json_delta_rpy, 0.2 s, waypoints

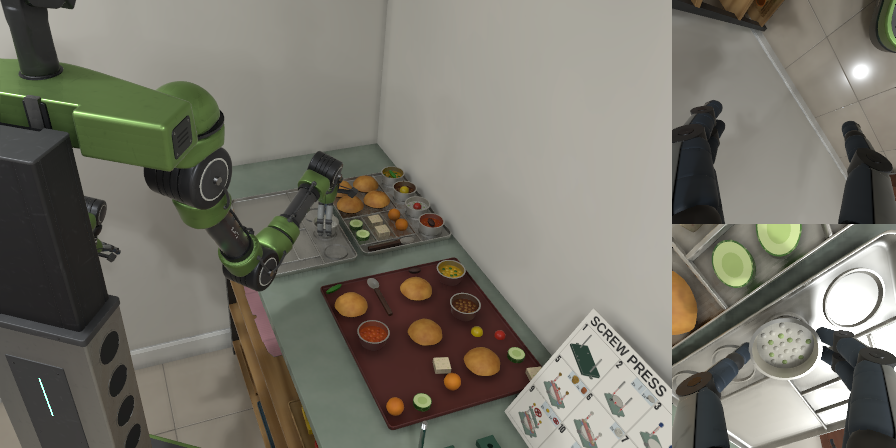R 635 -332 893, 0 0 -100, -99 -17 0, 67, tips 0 -41 146, 12 42 147, -12 43 147. L 414 293 735, 37 7 -93, -93 11 -36, 126, tips 0 75 145, 12 -74 147, -12 -74 147. Base. Camera -820 -727 2002, 78 20 -59, 26 -96 3

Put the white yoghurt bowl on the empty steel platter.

{"right": {"position": {"x": -0.1, "y": 0.3, "z": -0.9}, "grip": 0.41, "thumb": {"thumb_x": 0.0, "thumb_y": 8.0, "thumb_z": -1.0}, "index": {"index_x": 0.0, "index_y": -6.3, "index_z": -0.4}, "middle": {"middle_x": 0.0, "middle_y": -7.0, "middle_z": -0.1}}, "left": {"position": {"x": 0.0, "y": -0.2, "z": 0.1}}}
